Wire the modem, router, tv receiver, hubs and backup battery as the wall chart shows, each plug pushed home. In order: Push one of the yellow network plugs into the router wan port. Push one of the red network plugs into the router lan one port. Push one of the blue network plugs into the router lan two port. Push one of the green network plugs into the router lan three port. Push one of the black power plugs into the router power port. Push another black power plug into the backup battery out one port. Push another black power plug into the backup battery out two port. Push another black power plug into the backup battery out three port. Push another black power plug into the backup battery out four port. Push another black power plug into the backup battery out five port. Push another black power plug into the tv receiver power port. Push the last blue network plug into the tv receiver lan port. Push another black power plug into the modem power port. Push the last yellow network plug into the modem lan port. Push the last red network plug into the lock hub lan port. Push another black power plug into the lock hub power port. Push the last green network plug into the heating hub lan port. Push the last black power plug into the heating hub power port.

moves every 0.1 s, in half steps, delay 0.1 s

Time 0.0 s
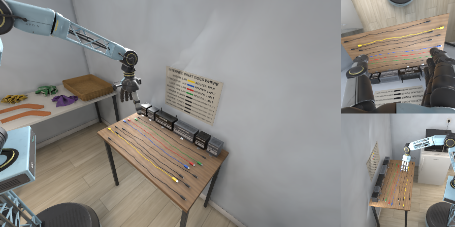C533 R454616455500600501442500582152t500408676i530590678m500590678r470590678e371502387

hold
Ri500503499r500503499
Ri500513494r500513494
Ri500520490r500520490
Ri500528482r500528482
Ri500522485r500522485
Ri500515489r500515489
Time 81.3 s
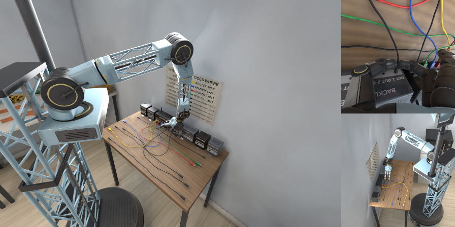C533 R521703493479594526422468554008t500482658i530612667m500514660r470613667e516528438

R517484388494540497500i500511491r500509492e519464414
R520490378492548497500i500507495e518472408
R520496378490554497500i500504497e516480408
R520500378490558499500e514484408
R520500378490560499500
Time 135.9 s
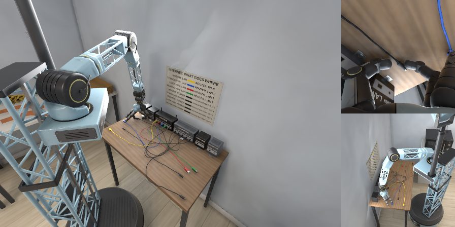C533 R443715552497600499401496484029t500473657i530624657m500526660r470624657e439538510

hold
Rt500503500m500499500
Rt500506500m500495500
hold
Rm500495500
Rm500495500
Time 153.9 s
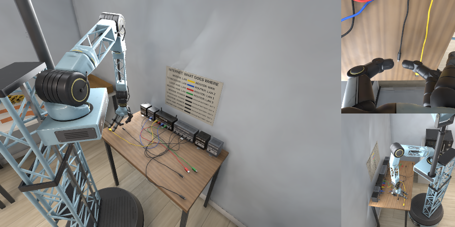C533 R416701513496600496438495422018t500478658i530624657m500520660r470623659e422516506

hold
hold
hold
R503518494500506498500
R509540487502514498500
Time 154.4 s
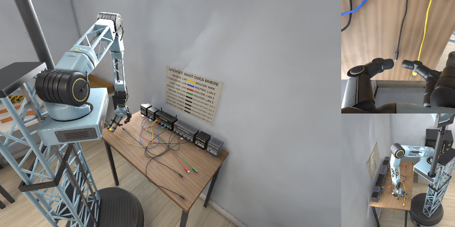C533 R416701513497600496438495422018t500478658i530624657m500520660r470623659e421517507

R509556487502518498500
R507558489502518498500
R503546494502512498500
R500532496r500503497
R500516500
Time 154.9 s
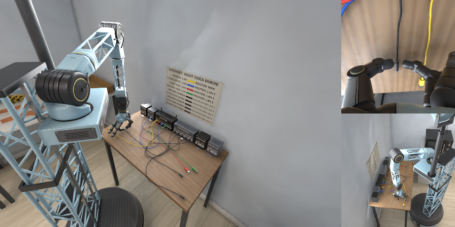C533 R417713511498600497428496430018t500478658i530624657m500520660r470623659e419528511

hold
hold
Rt500502500m500498500r500502498
Rt500505500m500495500
hold
Rt500504500m500495500
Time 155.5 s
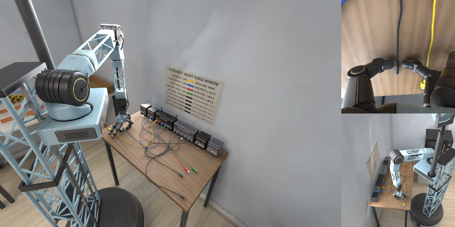C533 R417715511498600497428497430013t500480658i530624657m500517660r470622660e418530512

Rt500504500m500495500
Rm500495500
Rt500503500m500495500
Rt500504500m500495500
Rt500504500m500496500
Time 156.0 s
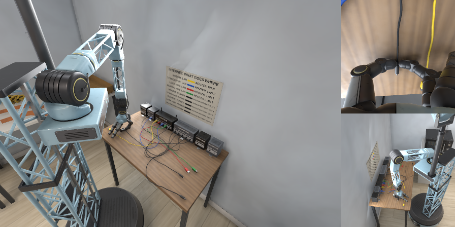C533 R417715511498600497428497430002t500485658i530624657m500510660r470621660e418530512

Rt500504500
Rt500500499i500499501m500498498
Rt500501498i500495504m500495496r500500499
Ri500493506r500498502
Rt500503498i500493506m500494497r500496503
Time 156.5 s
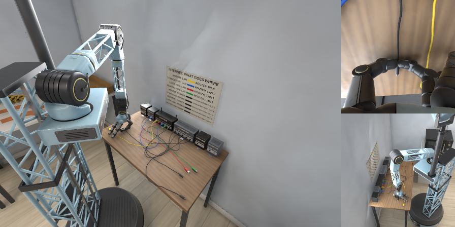C533 R417715511498600497428497430000t500486658i530623658m500508660r470621660e419530512

Rt500504498i500492506m500494497r500496503
Ri500492506m500493497r500495503
Rt500505498i500492506m500492496r500496503
R500496500i500492505r500497502
R502482500500502500500i500492505
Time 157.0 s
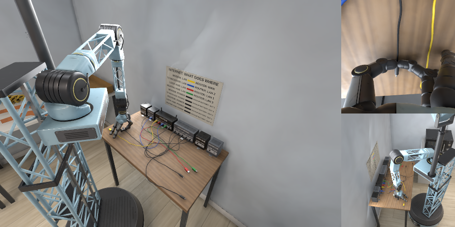C533 R417715511498600497428496430000t500486658i530611668m500508660r470611669e419530512

R500466502500508500500i500493504r500498501
R501452510500522500500i500493504
R504444522498540500500
R509450541496556500500i500495503
R515462559494566502500
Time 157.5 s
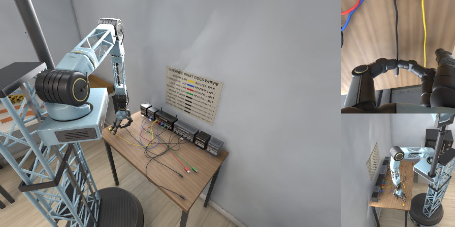C533 R418704514497600497415496447000t500487658i530601674m500508660r470603673e422519507

R517474565494572502500e525486490
R518482569496572502500e516496495
R514492569496570504500e514504499
R516498569496570504500
R520506571498572504500
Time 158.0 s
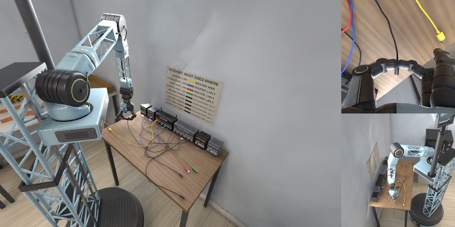C533 R422699532492600496401492510000t500487658i530599675m500508660r470603673e427518506

R518514571500570504500
R517520565500558504500
R517520559500546502500
R512518547500528502500
R507514538
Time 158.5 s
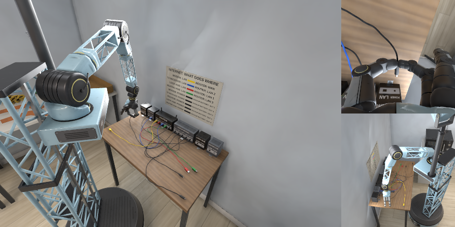C533 R426704549488599500420490560000t500487658i530598675m500508660r470603673e427527509

R506508522502502500500
hold
hold
hold
hold
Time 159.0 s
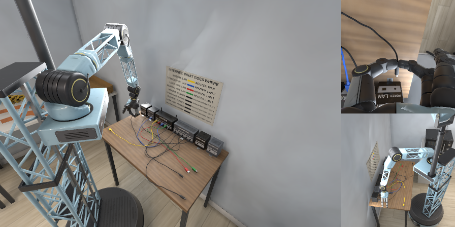C533 R427705553488599501422490561000t500487658i530598675m500508660r470603673e427529510

hold
hold
R515500515
R529502532500498500500e498514504
R540504543
R538506545
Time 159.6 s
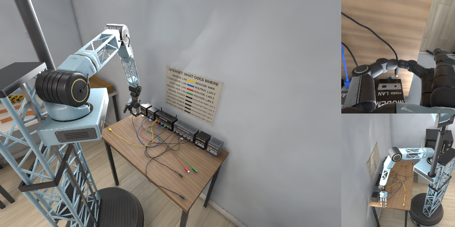C533 R430705556488599501421490561000t500487658i530598675m500508660r470603673e428530510

R535508539
R525510530
R511512517
R507510509
R506504505
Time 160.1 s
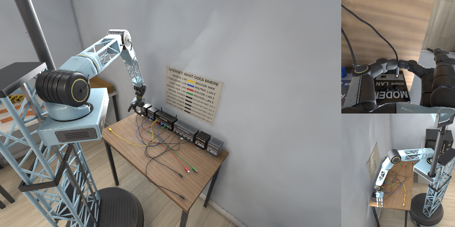C533 R438708565487599501421490561000t500487658i530598675m500508660r470603673e430538512

R504500506502498498500
R502496506508496495500
R503494508513496491500
R505492508515496491500
R505494510513496491500
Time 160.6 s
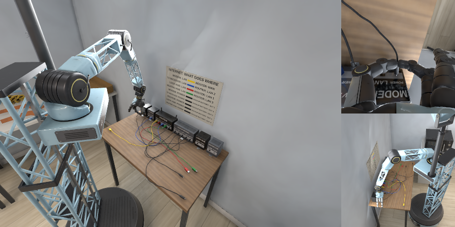C533 R438708566491599505420490559000t500486658i530598675m500508660r470603673e429537512

R507494511509496493500
R509496513
R511494513
R513496515
hold
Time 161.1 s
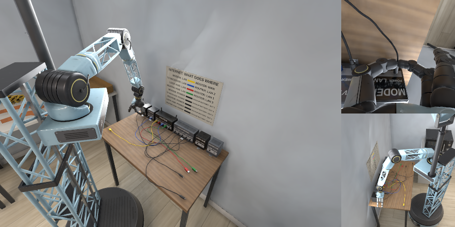C533 R438708567494599510418489556000t500486659i530598675m500508660r470603673e429535511

R509496509
hold
hold
R500496500t500505497i500502498m500493496r500504498
R493492491t500500498i500512493m500501498r500513491
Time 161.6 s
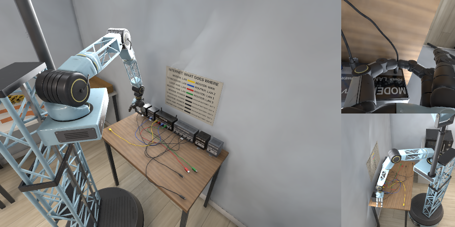C533 R439708568495599511418489556000t500486659i530598675m500508660r470603673e429535511

R486480481t500494499i500520487m500509499r500519486
R477468470t500492499i500519488m500512500r500514489
R458462453498502500500i500514489m500511501
R436470433496504500500i500510492m500506501r500506494
R421482420496506498500t500498500
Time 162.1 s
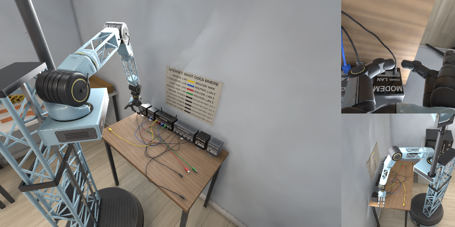C533 R432701560495599511418489557016t500479658i530620661m500519660r470620661e428527509

R415492415496506498500
R413498413496506500500
R413500417496508500500
R413502415494508500500
R413502415494508500500
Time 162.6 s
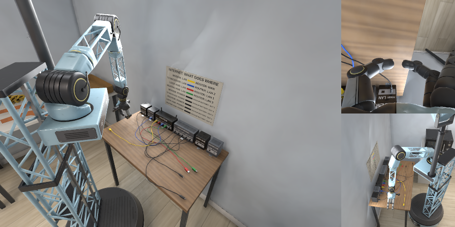C533 R407700536496600508423492563018t500478658i530625657m500520660r470624657e413517508

R413502417494508500500
R413502417494508500500
R419502422496506500500
R426500430496504500500e460500499
R445500444
